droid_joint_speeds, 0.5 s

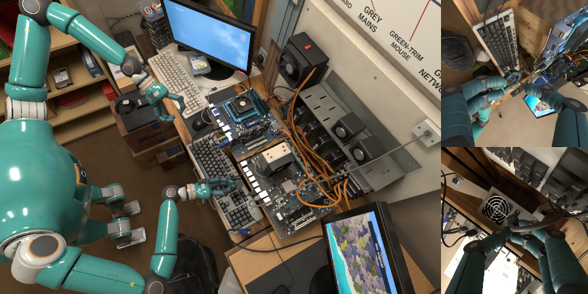R joints 73 53 -61 110 -18 -77 -37, 671 -183 874, 98 -13 -15, 1 79 -62, 1, tips 0 -11 144, 12 14 147, -12 0 142. L joints 167 74 -147 117 164 -12 172, 553 107 1002, 43 -64 -63, 81 -4 59, 30, tips 0 24 130, 12 -23 131, -12 -23 131. Torso joints 382. Base. Camera 530 -395 1776, 16 38 -91, 94 -34 2

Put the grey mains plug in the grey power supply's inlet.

[0.27, 0.04, -0.25, -0.10, 0.08, 0.07, -0.58, 1.00, 0.000, 0.000, 0.000, 0.000, 0.000, 0.000, 0.000, 0.002, 0.003, -0.01, 0.00, 0.00, 0.00, 0.00, 0.00, 0.00, 0.76, 0.000, 0.000, 0.000, 0.000, 0.000, 0.000, 0.000, 0.000, 0.000, 0.001, 0.000, 0.000, 0.000]
